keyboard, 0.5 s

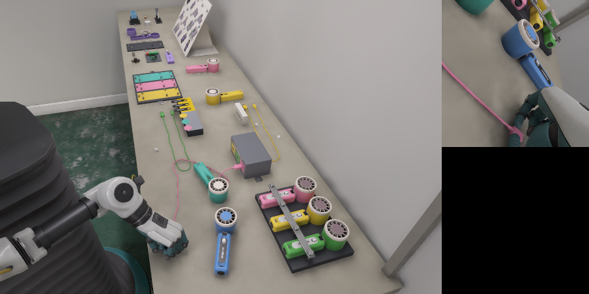R -124 730 406, -1 96 -28, 100 0 -3, 1, tips 18 35 106, 19 57 108, 7 43 65, -9 41 58, -21 40 52. Base. Camera 729, 1 66 75, 100 -1 0

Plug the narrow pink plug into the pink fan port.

> d9 r42 w14 q11 x1 thumb 0 -5 2 index -1 3 2 middle 0 2 -1 ring -1 2 -1 little 0 1 -1
